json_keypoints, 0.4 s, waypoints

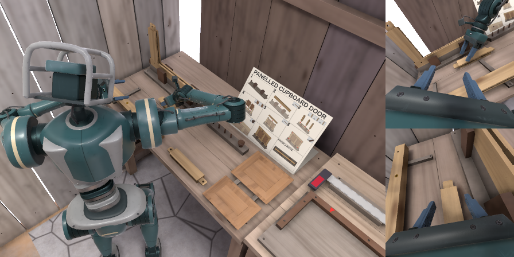R 429 -336 54, 61 31 -73, 45 -89 0, 70. L 429 -126 167, 32 -89 -33, -82 -9 -56, 67. Base. Camera -730 -200 1170, 64 -14 -75, -21 -98 1
{"right": {"points": [356.8, -373.3, 141.4, 409.2, -296.1, 53.7, 449.7, -376.2, 53.3]}, "left": {"points": [390.7, -19.9, 206.9, 393.7, -130.3, 143.0, 465.2, -122.4, 191.9]}, "base": [0.0, 0.0, 0.000]}

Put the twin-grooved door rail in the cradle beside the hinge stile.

{"right": {"points": [355.7, -372.4, 107.8, 409.5, -295.8, 20.3, 449.4, -376.3, 20.5]}, "left": {"points": [390.8, -19.9, 206.9, 393.7, -130.4, 143.0, 465.2, -122.5, 191.9]}}
